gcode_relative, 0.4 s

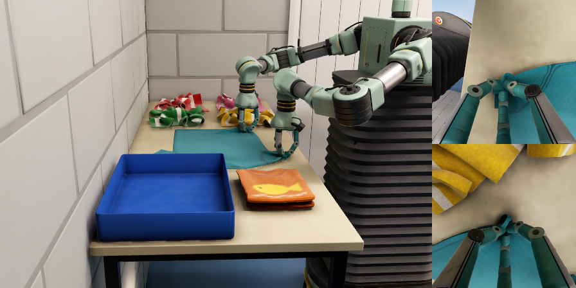R 532 -129 16, 1 0 -100, -49 87 -1, 3, tips 0 -5 146, 10 6 145, -9 8 146. L 441 168 16, 0 0 -100, 65 76 0, 2, tips 0 7 147, 7 -6 147, -9 -7 146. Base. Camera 751 1538 506, -6 -95 -31, -100 6 1

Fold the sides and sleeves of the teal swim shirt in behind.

T1 G91 G1 X-6.8 Y-0.6 Z10.1 A0.2 B0.3 C0.0 S43.0
T2 G91 G1 X-5.3 Y-2.7 Z9.1 A0.0 B0.0 C0.0 S46.5
